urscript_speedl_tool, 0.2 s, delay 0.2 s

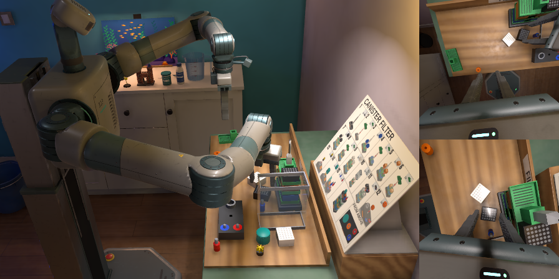R 136 834 1083, 8 97 23, 93 0 -36, 60. L 20 670 1278, 0 100 0, 1 0 -100, 38. Base. Camera 1720, -3 52 85, 100 5 0

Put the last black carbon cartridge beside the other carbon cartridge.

speedl(in_tool([-0.017, 0.000, 0.074, 0.00, 0.00, 0.00]), a=5) # right
rq_move(135) # right
speedl(in_tool([0.000, 0.000, 0.000, 0.00, 0.00, 0.00]), a=5) # left
rq_move(178) # left
set_base([0.000, 0.000, 0.00])
